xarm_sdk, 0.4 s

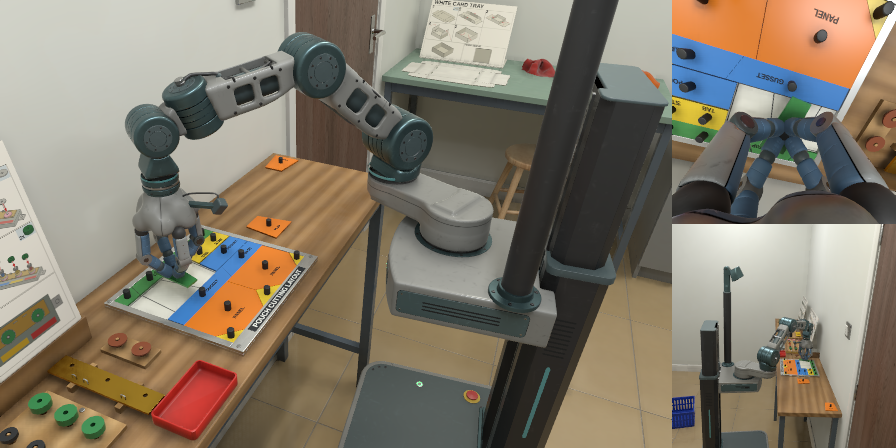R 539 273 64, -1 0 -100, 58 82 -1, 6, tips 0 -12 157, 12 0 157, 0 14 157, -13 0 157. Base. Camera 66 929 634, 22 -82 -53, -96 -27 3
arm.set_servo_cartesian([538.5, 273.0, 64.2, -179.7, -0.2, 144.8])
arm.set_gripper_position(34)
arm.move_thumb(0.0, -11.6, 156.9)
arm.move_index(12.3, 0.0, 157.4)
arm.move_middle(0.0, 13.8, 156.8)
arm.move_ring(-12.9, 0.0, 157.1)
base.move(0.0, 0.0, 0.0)

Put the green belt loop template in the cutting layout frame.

arm.set_servo_cartesian([556.7, 328.9, 44.9, -180.0, 0.0, 153.5])
arm.set_gripper_position(0)
arm.move_thumb(0.0, 2.4, 148.8)
arm.move_index(-9.8, 0.0, 143.7)
arm.move_middle(0.0, -7.2, 144.7)
arm.move_ring(9.3, 0.0, 143.6)
